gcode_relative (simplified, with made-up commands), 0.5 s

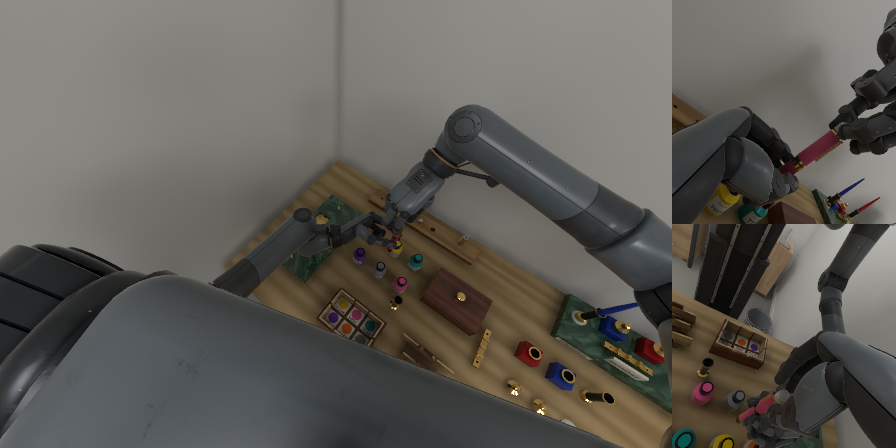R 438 -19 232, 1 0 -100, -80 60 0, 24, tips 17 26 124, 25 67 125, 6 67 125, -13 40 66. L 440 -12 143, -17 -99 -1, -99 17 -1, 8, tips 17 -34 124, 25 -59 125, 6 -59 124, -14 -42 56. Base. Head 20 60. Camera 113 23 729, 47 17 -87, 34 -94 0

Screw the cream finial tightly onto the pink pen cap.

T1 G91 G1 X0.9 Y0.3 Z1.3 A0.2 B-0.4 C0.0 S5.9
T1 M100 (thumb) 0.0 10.2 -0.1
T1 M100 (index) -0.3 -9.5 0.1
T1 M100 (middle) 0.0 -9.5 0.0
T2 G91 G1 X0.0 Y0.0 Z0.0 A0.0 B0.0 C0.0 S0.0
